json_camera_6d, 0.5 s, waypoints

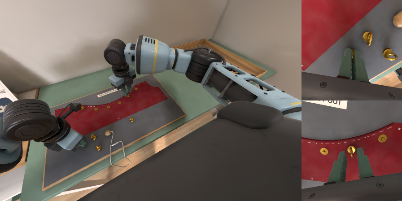R -122 -45 525, 0 60 80, 63 -62 46, 21. L -270 164 394, 0 59 81, 89 37 -27, 4. Base. Camera 448, 0 -60 -80
{"right": {"position": [-0.122, -0.045, 0.525], "rotation": [-0.776, -0.503, 0.381, 0.631, -0.622, 0.463], "gripper": 0.021}, "left": {"position": [-0.270, 0.164, 0.394], "rotation": [0.454, -0.721, 0.523, 0.891, 0.367, -0.268], "gripper": 0.004}, "base": [0.000, 0.000, 0.000]}

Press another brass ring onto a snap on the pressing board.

{"right": {"position": [-0.115, -0.036, 0.483], "rotation": [-0.972, -0.184, 0.146, 0.235, -0.776, 0.586], "gripper": 0.021}, "left": {"position": [-0.270, 0.140, 0.374], "rotation": [0.446, -0.725, 0.525, 0.895, 0.359, -0.266], "gripper": 0.000}, "base": [-0.001, 0.001, -0.001]}
